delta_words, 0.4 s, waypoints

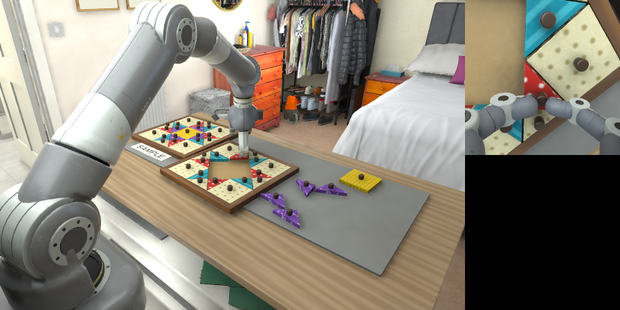R 31 484 1022, 0 99 15, -4 -15 99, 8, tips 0 -18 158, 30 113 167, 0 13 160, -30 115 165. Base. Camera 533, 0 44 90, 100 1 0

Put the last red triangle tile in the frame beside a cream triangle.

R right 1 down 9 away 3 tipaway 0 close 8t500502499i500505495m500498499r500500500 B500500500
